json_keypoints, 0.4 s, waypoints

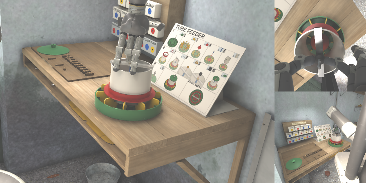R 700 -2 1032, 0 0 -100, -24 -97 0, 22, tips 0 -25 158, 30 95 176, 0 20 160, -30 99 175. Camera 703 -1223 1433, 2 92 -40, 100 2 10
{"arm": {"points": [699.6, -2.4, 1151.6, 705.2, 18.2, 1031.7, 695.1, -22.2, 1031.5], "thumb": [0.0, -25.3, 157.7], "index": [30.3, 95.3, 176.2], "middle": [0.0, 19.6, 159.8], "ring": [-30.3, 99.3, 174.8]}}

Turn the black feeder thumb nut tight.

{"arm": {"points": [698.4, -2.1, 1150.5, 711.3, 3.0, 1030.6, 686.2, -6.9, 1030.5], "thumb": [0.0, -16.5, 154.0], "index": [30.3, 95.2, 176.3], "middle": [0.0, 5.6, 152.7], "ring": [-30.3, 99.0, 175.0]}}
